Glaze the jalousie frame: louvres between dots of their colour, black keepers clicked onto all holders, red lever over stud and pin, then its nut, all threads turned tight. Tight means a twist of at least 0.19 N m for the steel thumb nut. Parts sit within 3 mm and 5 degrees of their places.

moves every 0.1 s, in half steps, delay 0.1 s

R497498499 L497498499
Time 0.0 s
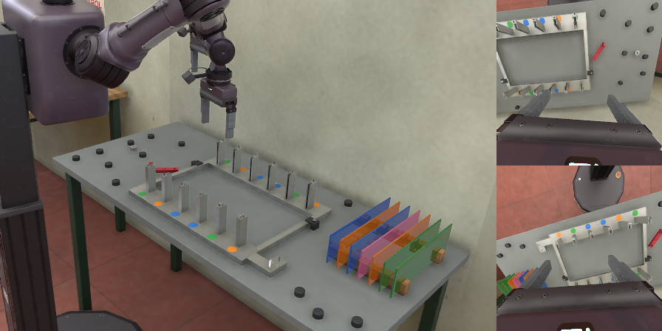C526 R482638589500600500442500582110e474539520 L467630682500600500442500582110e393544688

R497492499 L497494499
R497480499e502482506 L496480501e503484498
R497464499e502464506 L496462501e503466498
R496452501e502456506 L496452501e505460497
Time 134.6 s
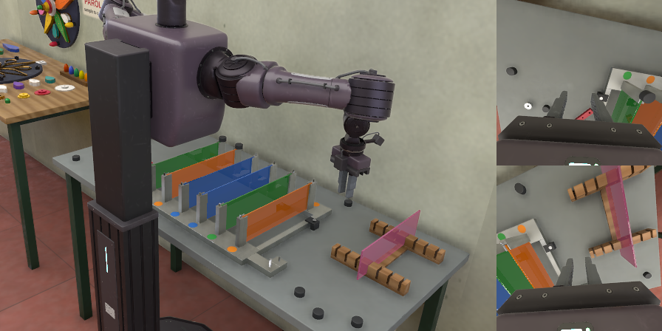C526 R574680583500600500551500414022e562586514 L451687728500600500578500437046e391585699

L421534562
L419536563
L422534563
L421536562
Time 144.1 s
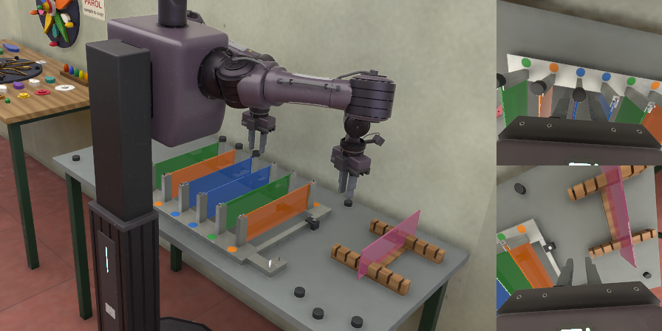C526 R574680582500600500551500414022e562585514 L514689672500600500578500437035e449592694

L497500499500500500481
hold
hold
hold
hold
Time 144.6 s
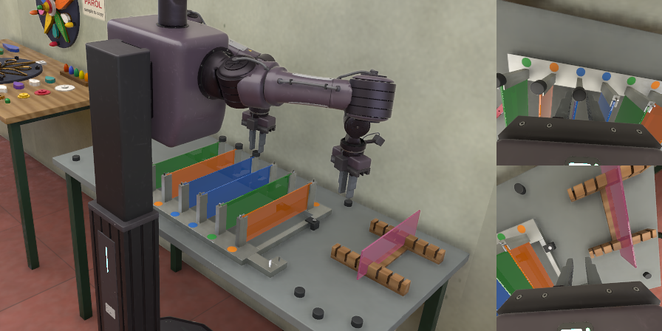C526 R574680582500600500551500414022e562585514 L514689672500600500578500437020e449592694

hold
L497500499
L497510499
L497520499
L497522499
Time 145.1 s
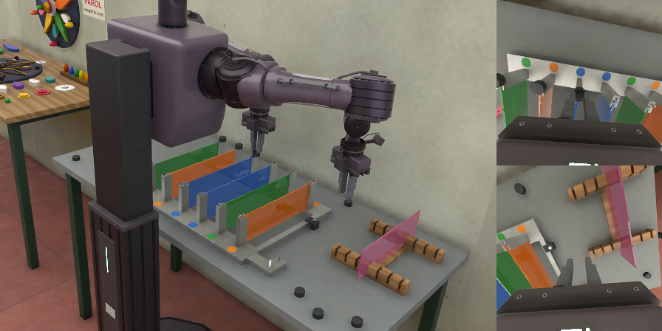C526 R574680582500600500551500414022e562585514 L514690672500600500578500437016e450593694

L497528499
L497532499
hold
L496518501
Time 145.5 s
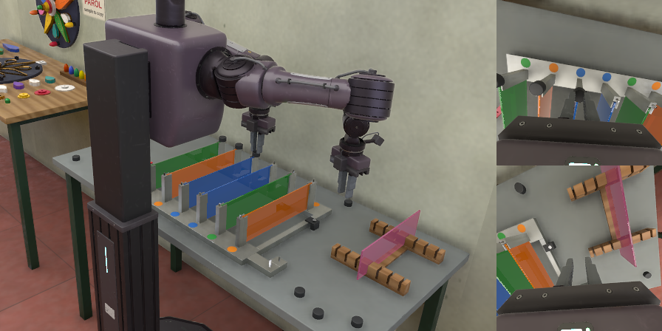C526 R574680582500600500551500414022e562585515 L514690672500600501578500437016e450593694

L496506501
L496502501
hold
hold
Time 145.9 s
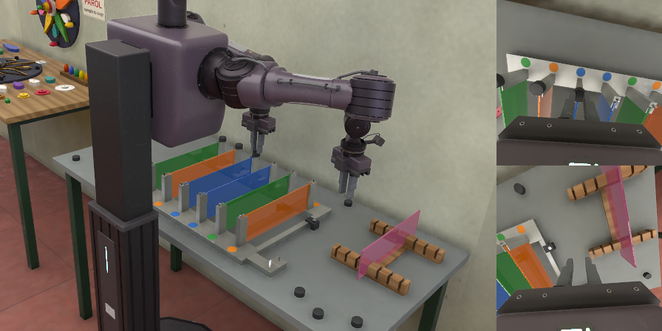C526 R575680583500600500551500414022e562585515 L514690672499600500578500437016e450593694

L497502499
L497500499
L493484500
L488466503500500500530e492470506
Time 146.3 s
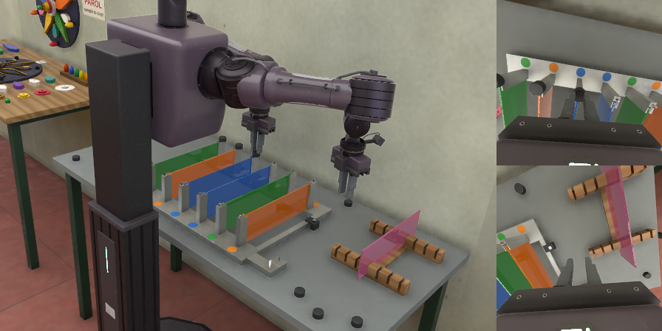C526 R574680582500600500551500414022e562585514 L514690672500600500578500437016e450593694

L469456511e474454512
L445458522e458452516
L421476533e435466521
L407492540e417486523
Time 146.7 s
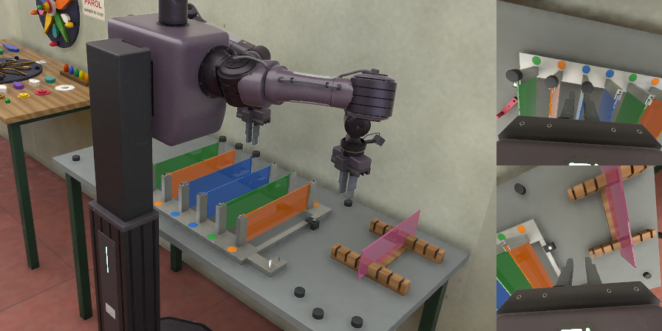C526 R575680582500600500551500414022e562584514 L508682675500600500578500437018e443584697

L401500542e406494521
L402500541
L401500539
L402498541
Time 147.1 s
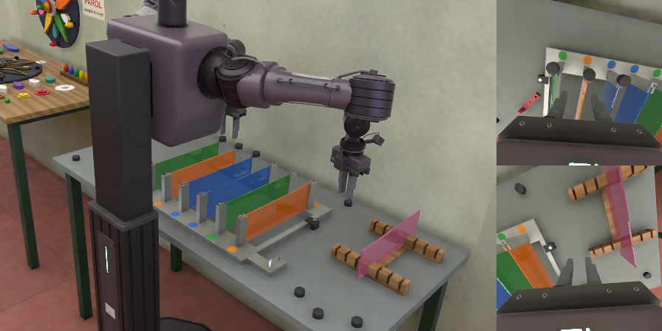C526 R574680583500600500551500414022e562585514 L487682684500600500578500437046e422582702

L401500542
L401504542
L402510541
L404518539
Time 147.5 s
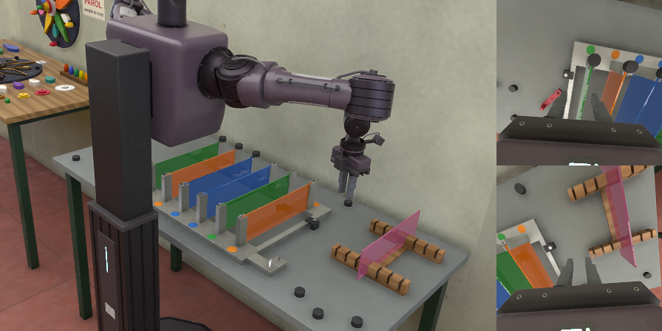C526 R574680582500600500551500414022e562585514 L465682693500600500578500437046e398584700

L406528538
L407538537
L412542537
L413542536
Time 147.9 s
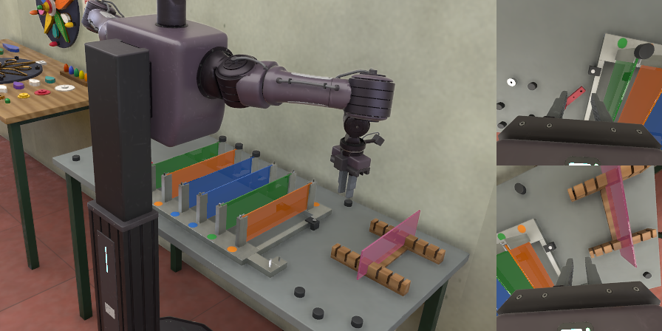C526 R574680583500600500551500414022e562585514 L445688702500600499578500437046e378589693

L411544535
L412544537
L412544537
L415542535
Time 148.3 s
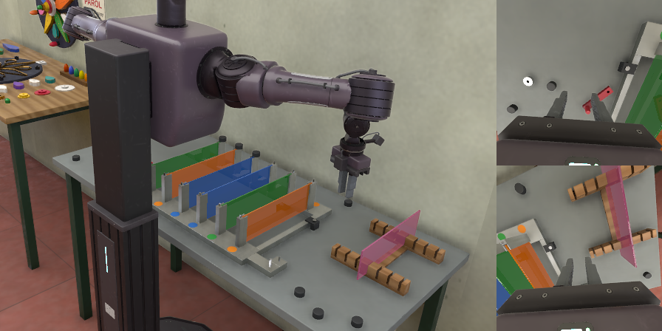C526 R574680583500600500551500414022e562585514 L425698711500600500578500437046e366593685

L428540528
L447538521
L470530513
L489520505
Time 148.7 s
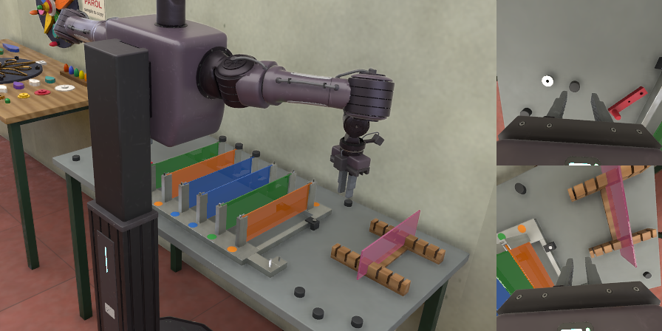C526 R574680583500600500551500414022e562585515 L410707717500600499578500437046e362594681

L497510499
hold
hold
hold
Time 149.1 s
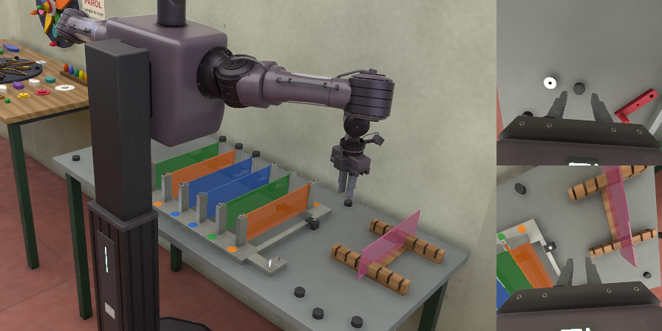C526 R574680583500600500551500414022e562585515 L408710718500600500578500437046e363594682

hold
L502498496
hold
hold
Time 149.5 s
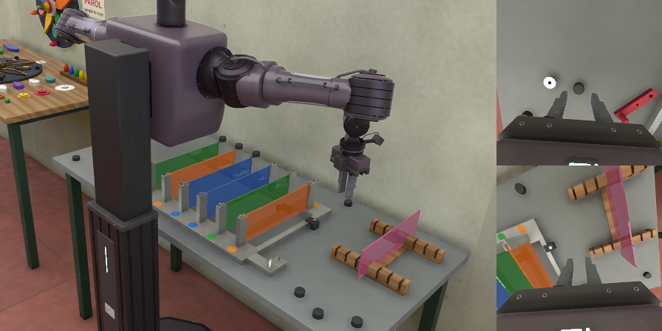C526 R574680583500600500551500414022e562585515 L408710718500600500578500437046e363594682

L501498497
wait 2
L498514501
L498528501
L498540501
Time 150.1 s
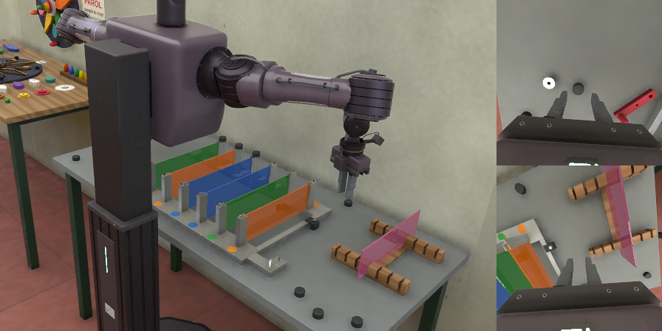C526 R574680583500600500551500414022e562585515 L409712718500600500578500437046e364594682

L498546501502500499460
L499534498502500499460e520510513
L498518497500500500460e512508507
L499506498500500500460e508506504
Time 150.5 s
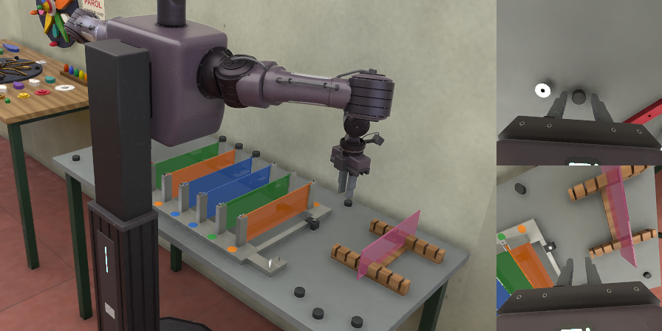C526 R574680583500600500551500414022e562585514 L408720718500600500578500437041e369595687

hold
hold
hold
hold
hold
